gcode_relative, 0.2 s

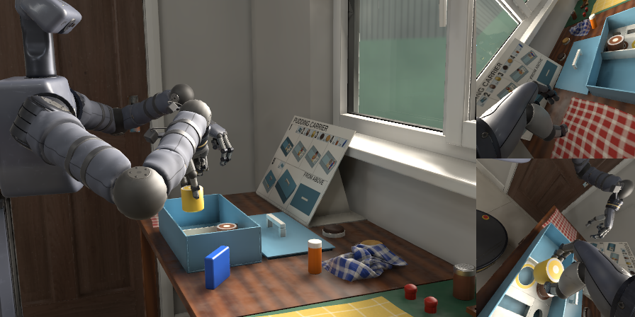R 392 -116 163, 14 2 -99, -11 99 0, 46, tips 15 15 124, 24 77 126, 7 77 125, -10 43 56, -22 42 51. L 500 219 168, 0 0 -100, -82 57 0, 53, tips 15 -13 124, 24 -80 125, 6 -81 126, -10 -40 66, -21 -39 60. Base. Camera 224 -1504 508, 20 96 -19, 98 -21 -3

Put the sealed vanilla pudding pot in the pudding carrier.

T1 G91 G1 X-0.3 Y0.1 Z-18.8 A-0.5 B0.6 C0.0 S32.0
T2 G91 G1 X0.0 Y0.0 Z0.0 A0.0 B0.0 C0.0 S52.8
